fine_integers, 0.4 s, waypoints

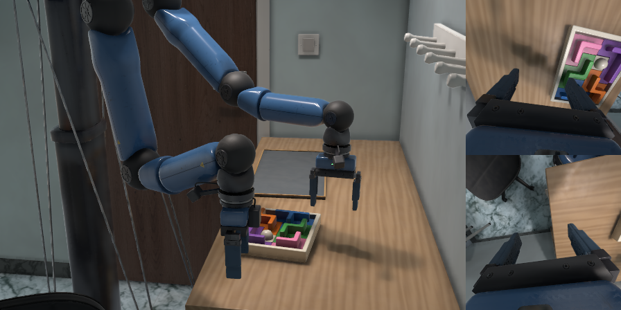R 399 -446 135, 0 0 -100, 0 100 0, 94. L 593 -102 122, -1 -6 -100, -99 14 0, 94. Base. Camera 560 -1437 682, -16 94 -31, 99 16 -2
39894,-44629,13462,5,31403,-22,9400,59337,-10206,12217,20284,-23389,562,9400,0,0,0

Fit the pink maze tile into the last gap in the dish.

done
